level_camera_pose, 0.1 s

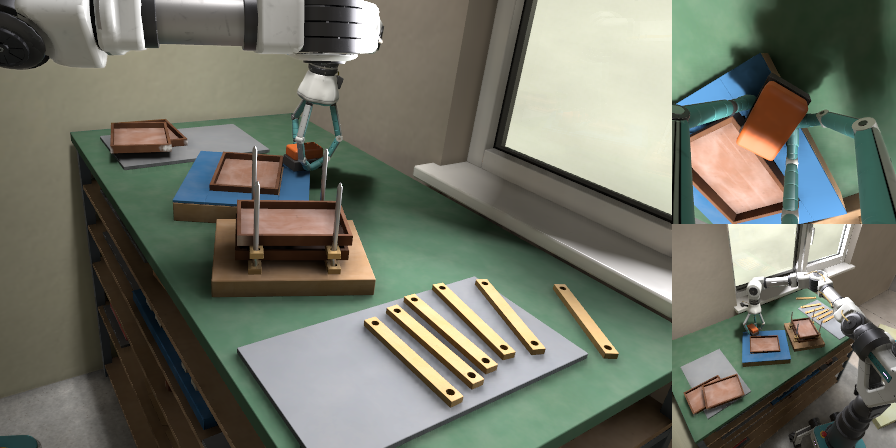R -29 434 1167, -10 99 4, 55 9 -83, 36, tips 0 -42 199, 5 15 194, -4 15 194. Base. Camera 1290, 4 44 90, 100 -8 0
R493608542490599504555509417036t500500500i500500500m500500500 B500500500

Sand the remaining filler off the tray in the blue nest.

R501608539489599504547508412021t500534492i486480491m514480491 B500500501
